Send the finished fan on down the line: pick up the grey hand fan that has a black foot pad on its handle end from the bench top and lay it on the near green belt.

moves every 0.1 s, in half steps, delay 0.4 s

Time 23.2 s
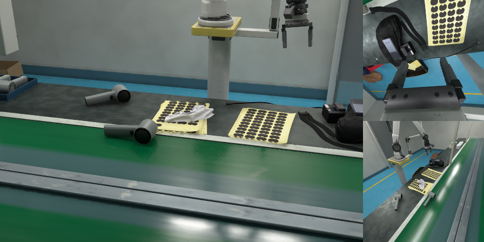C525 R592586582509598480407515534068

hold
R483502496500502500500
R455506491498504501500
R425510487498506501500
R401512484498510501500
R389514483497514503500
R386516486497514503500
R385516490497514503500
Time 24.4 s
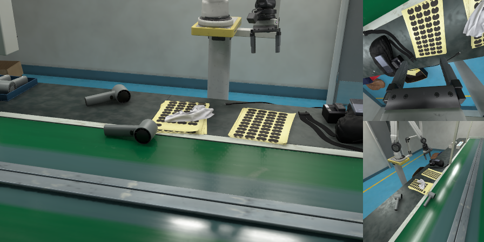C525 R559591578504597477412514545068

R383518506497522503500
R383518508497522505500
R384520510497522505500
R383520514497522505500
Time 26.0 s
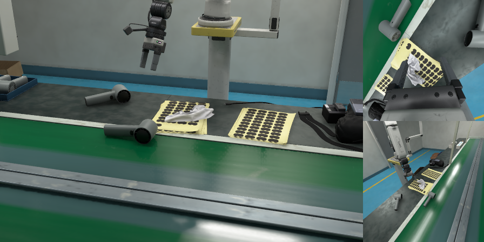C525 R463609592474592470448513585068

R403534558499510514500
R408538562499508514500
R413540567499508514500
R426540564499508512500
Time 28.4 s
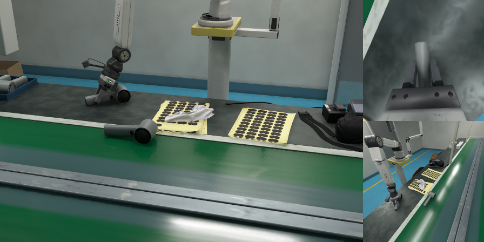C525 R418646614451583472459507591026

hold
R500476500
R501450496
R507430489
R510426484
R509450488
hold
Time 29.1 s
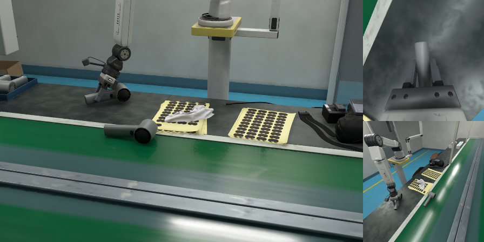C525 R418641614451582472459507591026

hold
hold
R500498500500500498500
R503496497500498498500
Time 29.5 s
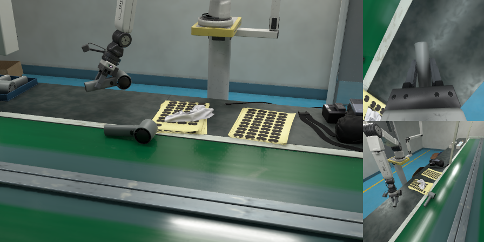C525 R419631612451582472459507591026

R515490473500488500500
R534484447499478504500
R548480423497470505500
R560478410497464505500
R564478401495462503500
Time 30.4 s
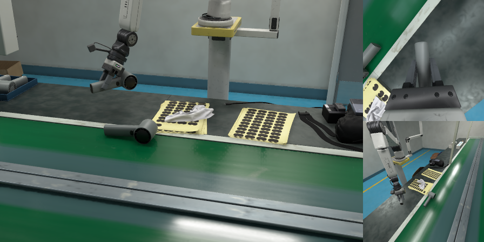C525 R430626594456580459438506578026

R566490401498468501500
R565492403498470501500
R565494403498470500500
R565496403498472500500
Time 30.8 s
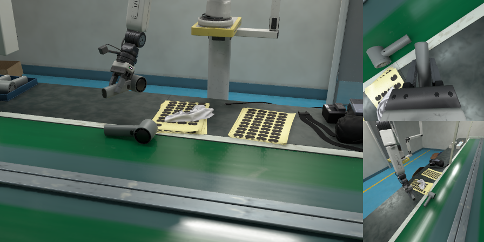C525 R444623573467578446420507559026

R565498403500474500500
R565500403502474499500
R565502403502476499500
R565506405502478499500
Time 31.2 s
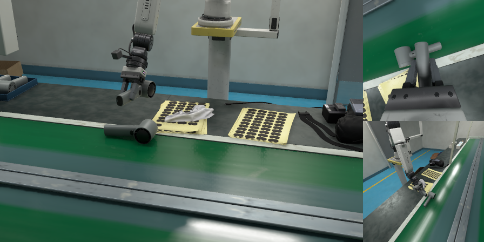C525 R458622552479577439408507540026

R565510407502478499500
R562514408504480499500
R559518412504484499500
R552520422504488499500
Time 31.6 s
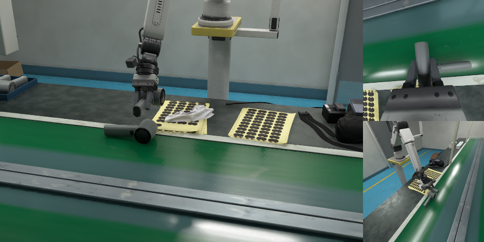C525 R472622531491577437403507523026

R545524435504490499500
R539528442504492499500
R536534447504492501500
R533540451504494501500
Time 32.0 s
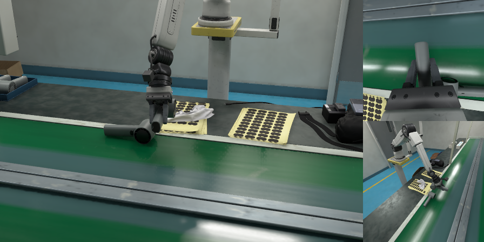C525 R485626512500579439401507510026

R529552460506494500500
R522560468
R515556481504498499500
R506542491
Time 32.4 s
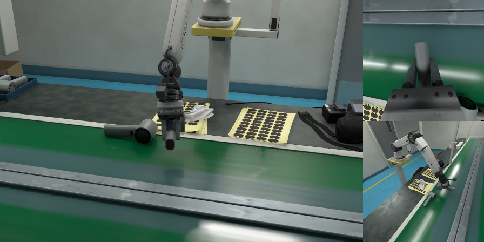C525 R493632499504581441400507503026

R500526498
R502516500
hold
R500502502
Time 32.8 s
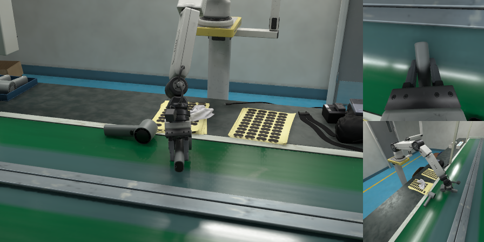C525 R497644493505582444400507501026

hold
hold
R500502502500500500516
hold
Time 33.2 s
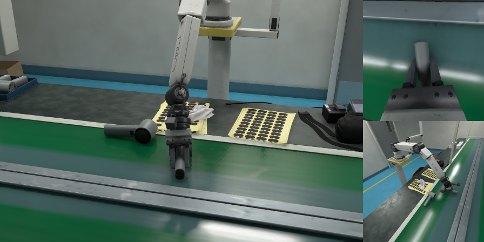C525 R497647493505583444400507501026

R500502500
hold
R500488500500500500526
R500466502
R500438508
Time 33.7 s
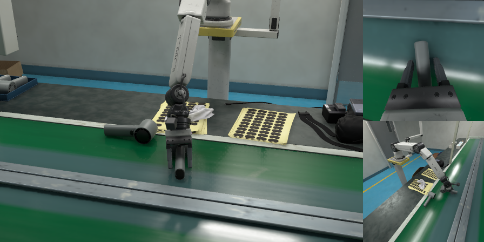C525 R497647493505583444400507501042

R499412520
R496402534
R494412548
R495438544
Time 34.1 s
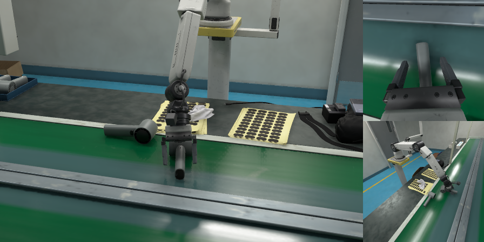C525 R497641494505583444400507502068

R498470524
hold
hold
hold
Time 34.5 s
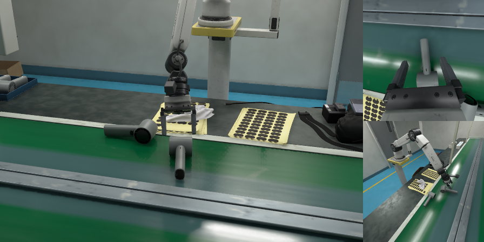C525 R496623502505583444400507502068

hold
hold
hold
hold
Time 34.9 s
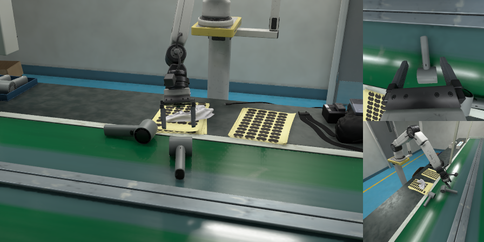C525 R496622503505583444400507502068

hold
hold
hold
hold
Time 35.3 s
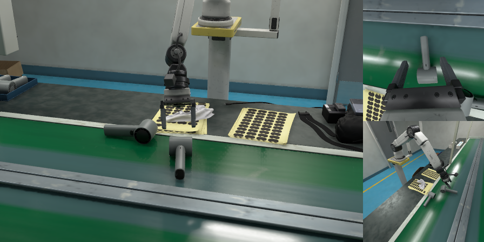C525 R496622503505583444400507501068

hold
hold
hold
hold
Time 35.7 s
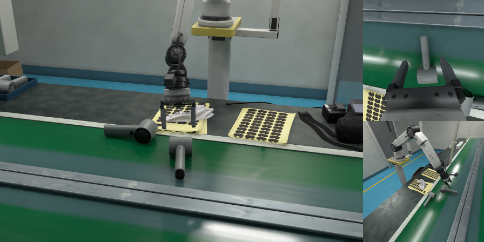C525 R496622503505583444400507501068

done
